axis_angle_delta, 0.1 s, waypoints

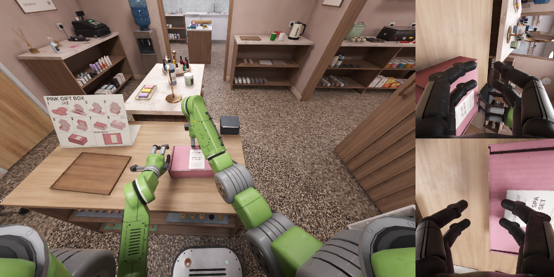R 612 43 107, 19 0 -98, -98 0 -19, 53, tips 18 -35 147, 18 34 146, -18 34 147, -18 -34 147. L 506 193 147, 91 0 -43, 43 0 91, 27, tips 18 21 147, 18 -21 147, -18 -21 147, -18 21 147. Base. Camera 113 0 656, 68 -1 -73, -2 -100 0

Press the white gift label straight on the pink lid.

right position: 0.0 0.0 0.0; gripper: 5.2; thumb: 0.0 0.0 0.0; index: 0.0 -0.1 0.1; middle: 0.0 0.0 0.0; ring: 0.0 0.0 0.0
left position: -0.1 0.0 0.0; gripper: 2.6; thumb: 0.0 0.0 0.0; index: 0.0 0.0 0.0; middle: 0.0 0.0 0.0; ring: 0.0 0.0 0.0
base: 0.0 0.0 0.0
